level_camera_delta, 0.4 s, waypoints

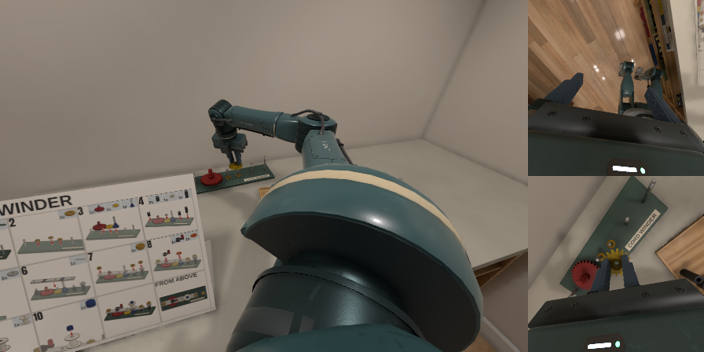R -109 383 668, 9 96 28, 94 1 -33, 21. L -374 154 -242, 0 100 0, 41 0 91, 110. Base. Head -66 34. Camera 492, 0 56 83, 100 0 0

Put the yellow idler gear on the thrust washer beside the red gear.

R460512522502500499490 L500501500 B500500500
